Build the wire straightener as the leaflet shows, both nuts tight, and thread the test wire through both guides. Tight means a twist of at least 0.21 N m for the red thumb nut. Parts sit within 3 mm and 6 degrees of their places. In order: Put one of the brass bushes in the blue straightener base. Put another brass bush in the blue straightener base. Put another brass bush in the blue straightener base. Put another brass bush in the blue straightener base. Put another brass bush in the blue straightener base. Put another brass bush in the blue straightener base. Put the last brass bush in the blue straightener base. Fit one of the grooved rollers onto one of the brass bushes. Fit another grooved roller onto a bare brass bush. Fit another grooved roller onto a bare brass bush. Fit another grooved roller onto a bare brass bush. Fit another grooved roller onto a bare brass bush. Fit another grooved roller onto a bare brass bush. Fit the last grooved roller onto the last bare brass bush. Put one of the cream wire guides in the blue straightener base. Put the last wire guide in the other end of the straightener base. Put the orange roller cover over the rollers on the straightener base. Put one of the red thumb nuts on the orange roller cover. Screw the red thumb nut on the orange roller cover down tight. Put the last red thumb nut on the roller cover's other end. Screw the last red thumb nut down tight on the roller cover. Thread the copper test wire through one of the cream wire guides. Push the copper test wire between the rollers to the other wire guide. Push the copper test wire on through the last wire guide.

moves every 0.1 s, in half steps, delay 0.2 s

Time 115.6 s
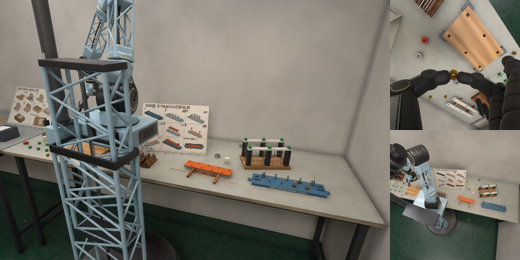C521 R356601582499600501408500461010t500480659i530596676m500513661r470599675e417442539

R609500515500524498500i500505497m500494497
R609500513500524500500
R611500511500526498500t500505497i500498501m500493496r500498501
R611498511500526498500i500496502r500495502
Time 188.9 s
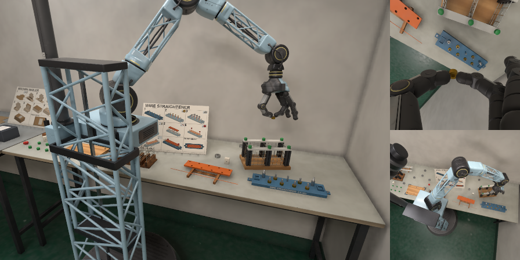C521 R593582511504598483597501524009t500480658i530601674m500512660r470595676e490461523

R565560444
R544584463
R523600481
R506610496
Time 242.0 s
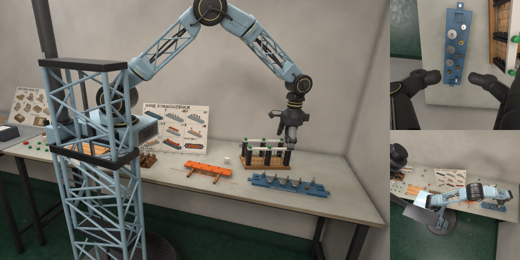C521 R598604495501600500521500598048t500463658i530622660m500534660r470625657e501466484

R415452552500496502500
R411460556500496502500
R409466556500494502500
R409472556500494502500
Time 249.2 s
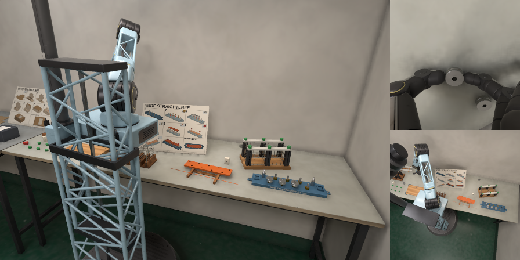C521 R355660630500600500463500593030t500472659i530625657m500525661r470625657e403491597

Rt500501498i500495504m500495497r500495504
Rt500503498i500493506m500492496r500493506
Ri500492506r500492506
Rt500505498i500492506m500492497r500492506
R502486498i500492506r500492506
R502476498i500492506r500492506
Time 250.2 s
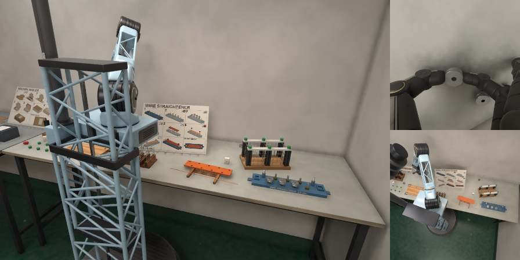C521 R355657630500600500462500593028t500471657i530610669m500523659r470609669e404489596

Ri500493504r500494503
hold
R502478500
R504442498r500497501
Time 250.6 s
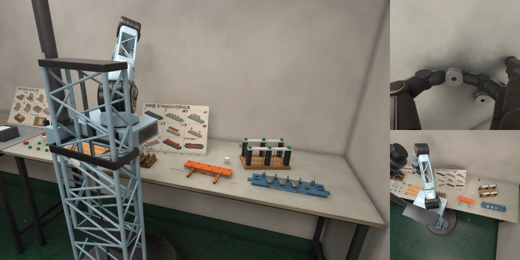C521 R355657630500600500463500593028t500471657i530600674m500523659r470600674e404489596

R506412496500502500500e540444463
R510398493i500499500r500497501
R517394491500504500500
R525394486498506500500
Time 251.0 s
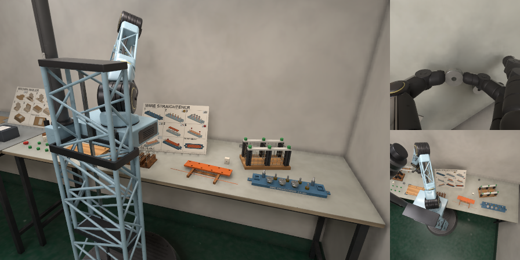C521 R356643630500600500463500593028t500471657i530598675m500523659r470596676e411478588

R535398480498506500500i500497501
R543404477498504500500
R552408471498504500500e551440427
R560414466498506500500e553444422
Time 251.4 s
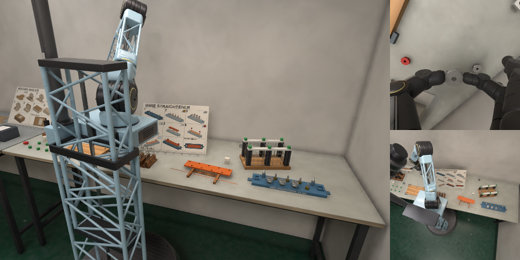C521 R362621627500600501467499594028t500471657i530595676m500523659r470595676e420462573

R570424463498506500500
R574432459498506500500
R579438457498506500500
R585446454498506500500
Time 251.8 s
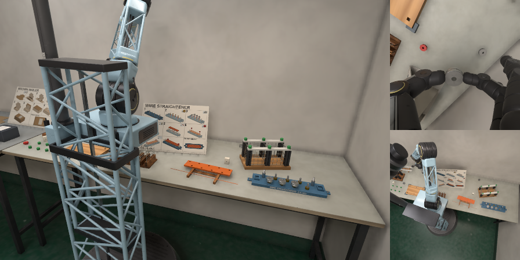C521 R376603619500600501470499595028t500471657i530594676m500523659r470595676e430450554

R587454452496506498500
R587462450496506498500
R589468452498506500500
R591474452498506500500
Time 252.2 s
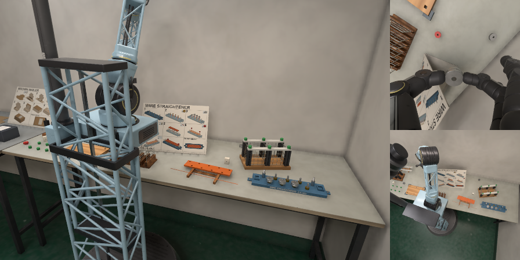C521 R394592609500600501475499597028t500471657i530594676m500523659r470595676e433440533

R591476450498506498500
R593480450498506498500
R595482448498506500500
R597486448498506500500
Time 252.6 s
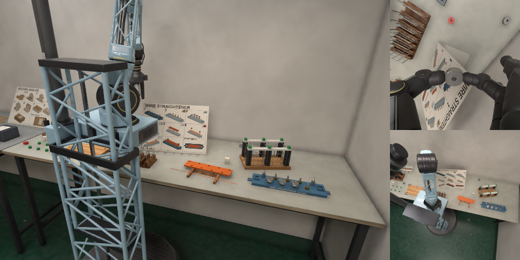C521 R413586599500600501479499598028t500471657i530594676m500523659r470595676e429435515

R597490446498506498500
R597492448500506498500
R597496448500506498500
R597498448498506498500
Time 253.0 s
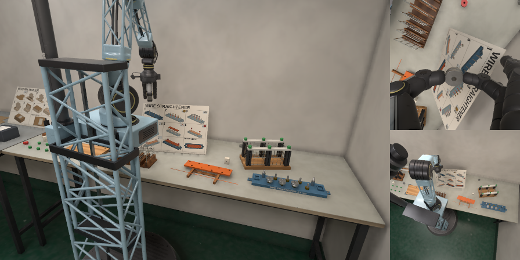C521 R434584587499600500483500599028t500471657i530594676m500523659r470595676e421433504

R597498446498506498500
R599498446498506496500
R597498446498508496500
R597500448498508498500
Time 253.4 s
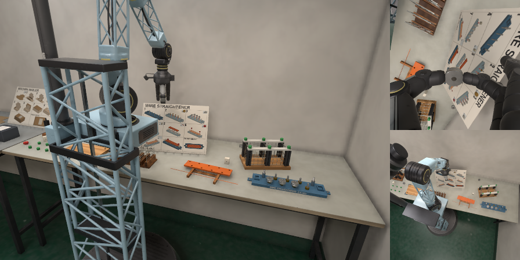C521 R455583575499600501488499599028t500471657i530594676m500523659r470595676e420433501

R599500448500506498500
R599500448500506498500
R597498448498506498500
R597500448498506498500
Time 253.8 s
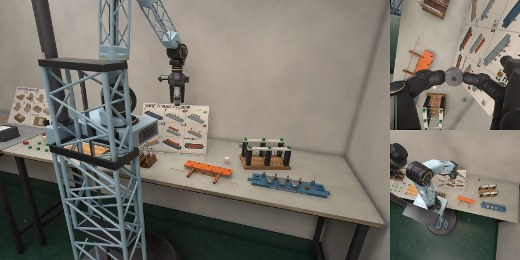C521 R476583564499600501493499600028t500471657i530594676m500523659r470595676e425433500

R583500455498506496500
R545500475
hold
hold
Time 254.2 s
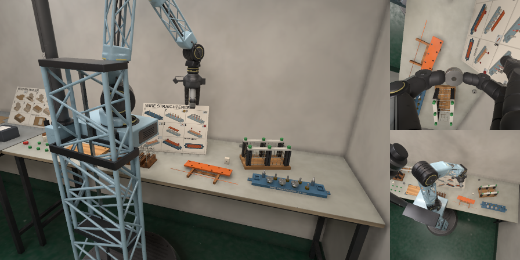C521 R495583554499600501497499600028t500471657i530594676m500523659r470595676e431433501

hold
R543500477500502500500
R583500457500506500500e548506493
R601500445500508500500
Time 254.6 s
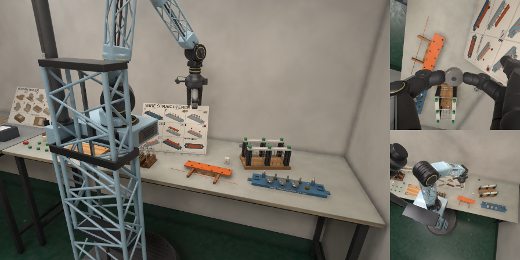C521 R496583553500600500497500600028t500471657i530594676m500523659r470595676e433434501

R604500441
R599500444500506500500
R595500448500508498500
R595500448498506498500
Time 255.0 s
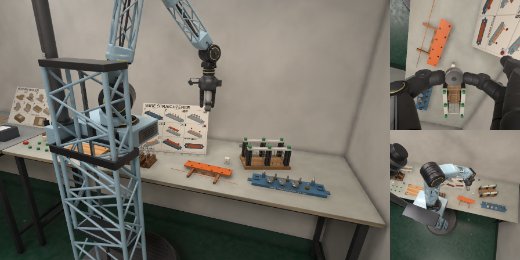C521 R514583543500600500501500600028t500471657i530594676m500523659r470595676e442435499

R595500446498506498500
R597502446500506498500
R597502448500506498500e563522480
R595504448498506498500
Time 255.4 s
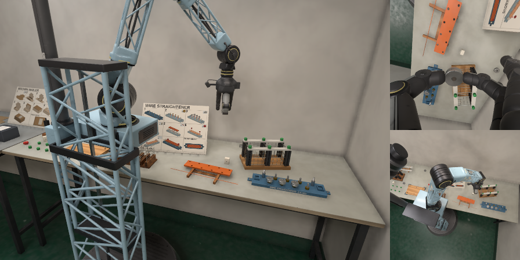C521 R538583530500600500507500600028t500471657i530594676m500523659r470595676e458440496

R595506448498506498500
R595508448500506498500
R595512446500506498500
R593514448500506498500
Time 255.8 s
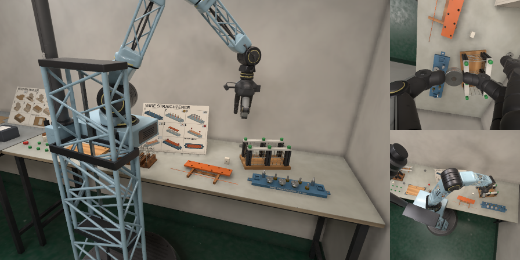C521 R559584519500600500511500599028t500471657i530594676m500523659r470595676e473446492

R593518450500506498500
R593522450500506498500
R591526450500506498500
R591532450500506498500
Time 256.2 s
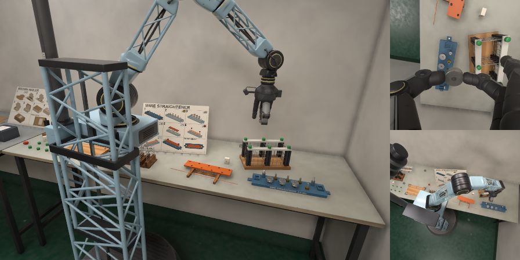C521 R580588508499600500516500599028t500471657i530594676m500523659r470595676e488455488

R589538450498506498500
R585544452498506498500
R583550455500506498500
R577560457e564574474
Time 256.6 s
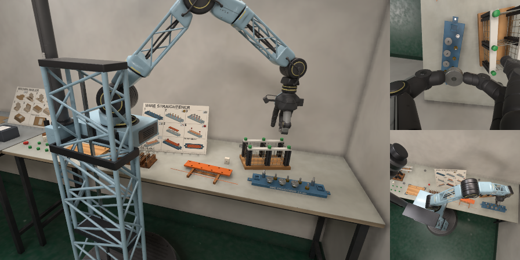C521 R600595497499600500520500598028t500471657i530594676m500523659r470595676e504468485

R572570461500504498500
R564578466500506498500
R556584470500506496500
R545594475500506496500
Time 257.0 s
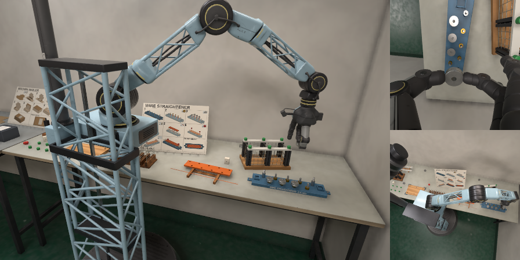C521 R614607488499600500524500597028t500471657i530594676m500523659r470595676e515481481

R535600482
R523600490500502498500
R516596495
R506578500
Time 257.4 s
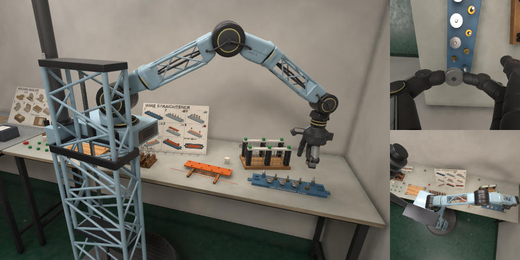C521 R626630482499600500528500596028t500471657i530594676m500523659r470595676e528503478

R500554502
R498526502
hold
hold
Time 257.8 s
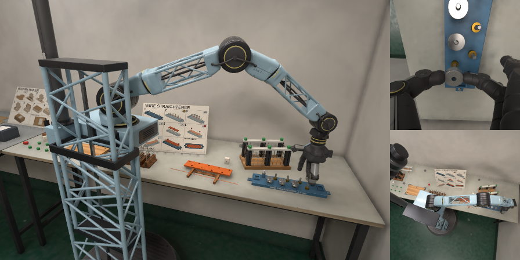C521 R627645482499600500528500596028t500471657i530594676m500523659r470595676e532512478

hold
hold
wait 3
R500506502
R500516502
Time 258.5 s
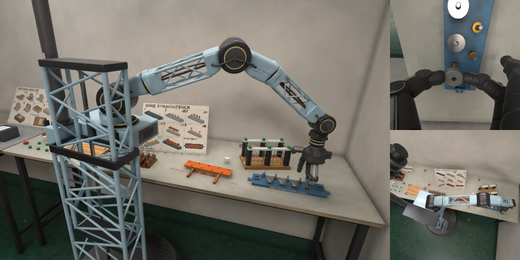C521 R627646482500600500528500596028t500471657i530594676m500523659r470595676e531511478

R500524502
R500526500
R500528500
R500528500
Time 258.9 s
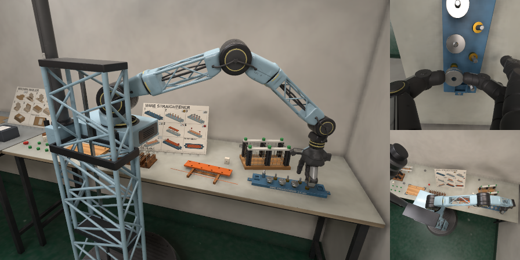C521 R627649482500600500528500596028t500471657i530594676m500523659r470595676e532513479

R500518500
R500506500
hold
hold
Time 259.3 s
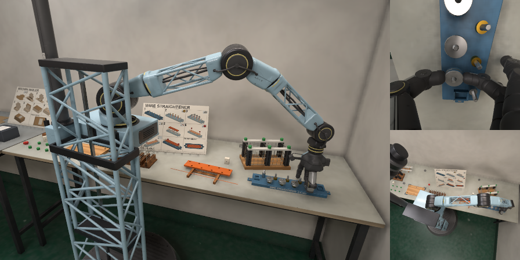C521 R627654482500600500528500596028t500472657i530594676m500523659r470595676e534517479

hold
Rt500503499m500494498
R500498500t500501500m500498500
Rt500499500m500501500
R498498500
R498496500
R500490500t500499500m500501500
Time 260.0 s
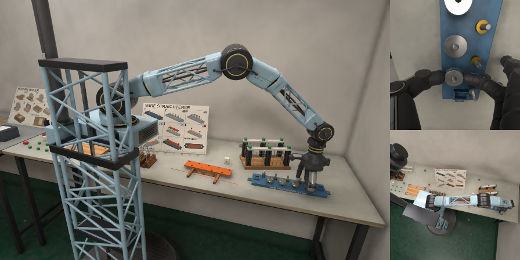C521 R627654482500600500528500596030t500471658i530594676m500524660r470595676e534517479

R500470500t500497500m500503500
R498448502t500492500i500510495m500508499r500510495
R494420504t500493501i500517491m500509500r500519489
R488402507t500496500i500517490r500520488
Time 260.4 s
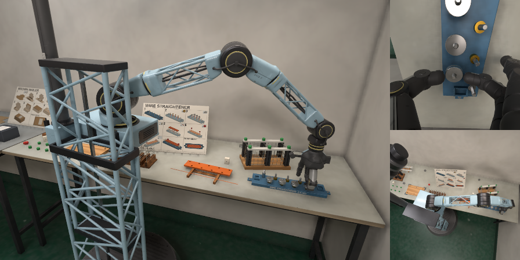C521 R627648482500600500528500596037t500467657i530596675m500528660r470597675e532513479

R479394513i500516489r500518488
R471394518i500514490r500512491
R461400525i500510492r500507494
R454406531i500506495r500504497
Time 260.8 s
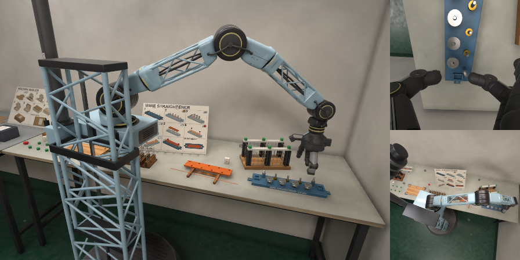C521 R623626485501600500528500596047t500463657i530619662m500534660r470620661e524496480

R444412538
R437418542r500501499
R429428547i500504496
R423438551i500504496
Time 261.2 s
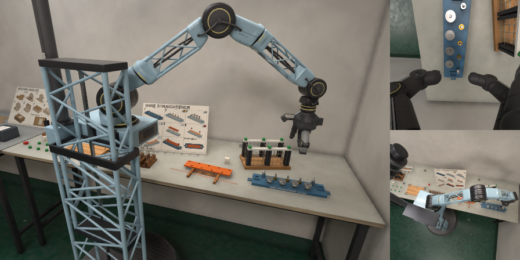C521 R611607492501600500528500596048t500463657i530622660m500534660r470624657e512477484

R419446553
R415452556500502502500i500503497
R413460558500508502500e435444520
R412468560500516502500
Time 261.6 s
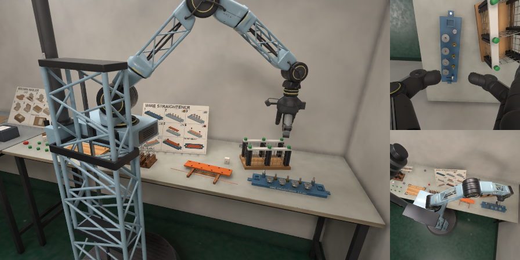C521 R594594503501600500529500596048t500463657i530621660m500534660r470624657e497462489

R410474560500522504500
R408476562500526504500i500503497
R408480562500528502500
R408484560502528502500
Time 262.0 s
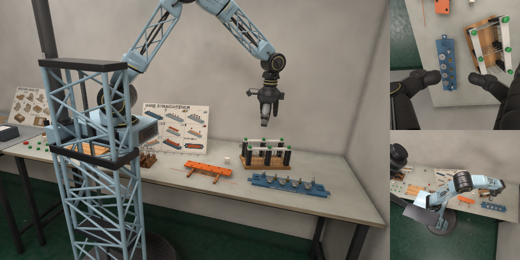C521 R574588516501600500543500590048t500463657i530620661m500534660r470624657e482451495

R408488560502528502500i500503497
R408490560500530502500
R408494562500530502500i500503497
R408496562500530502500i500506495
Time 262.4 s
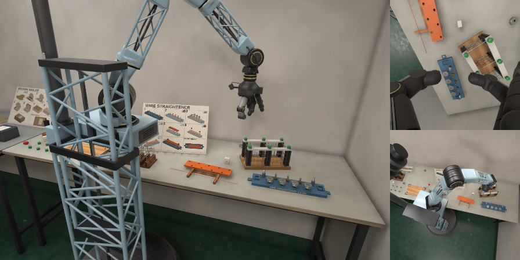C521 R554585529501600500562500578048t500463657i530619662m500534660r470624657e467444502

R408498560500530502500
R408498560502530502500i500505496
R408498562502530502500i500503497
R406498562500530502500
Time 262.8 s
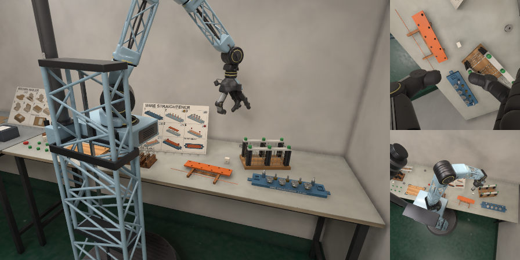C521 R533585543501600500579499561048t500463657i530623658m500534660r470624657e454439506

R406500562500532502500
R408500562502532502500
R408500560502532502500
R413500556500530502500
